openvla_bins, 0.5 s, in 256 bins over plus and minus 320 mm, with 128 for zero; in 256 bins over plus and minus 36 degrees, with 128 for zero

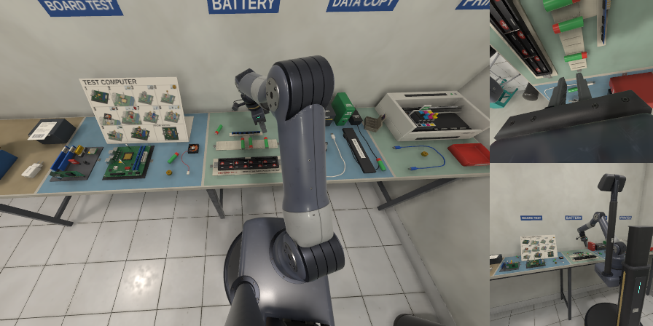R 85 -159 751, 35 56 75, -8 -78 62, 22. Base. Head 5 58. Camera 1480, 0 -53 -85

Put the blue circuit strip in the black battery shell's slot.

104 118 160 142 82 166 50 128 128 128 128 128
